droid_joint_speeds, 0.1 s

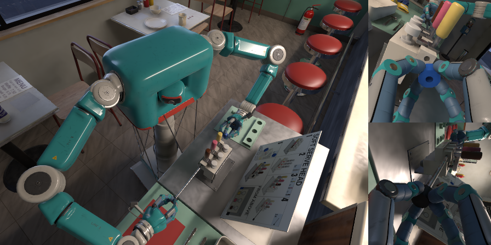R joints 47 72 -66 85 -19 71 117, 416 -273 981, -16 94 -31, 66 33 67, 13, tips 0 -18 122, 7 0 117, 0 8 117, -20 0 122. L joints 60 65 -104 117 52 38 168, 343 99 972, 17 -99 0, -26 -4 97, 18, tips 0 15 122, 16 0 121, 0 -16 121, -16 0 121. Torso joints 492. Base. Camera 578 -403 1699, -44 43 -79, 66 75 4

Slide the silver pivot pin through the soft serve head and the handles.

[0.01, -0.02, -0.01, 0.11, -0.02, -0.12, 0.04, 1.00, 0.000, 0.000, 0.000, 0.000, 0.000, 0.010, 0.000, 0.000, 0.000, 0.000, 0.000, 0.000, 0.00, 0.00, 0.00, 0.00, 0.00, 0.00, 0.00, 0.98, 0.000, 0.000, 0.000, 0.000, 0.000, 0.000, 0.000, 0.000, 0.000, 0.000, 0.000, 0.000, 0.000, 0.000, 0.000, 0.00]
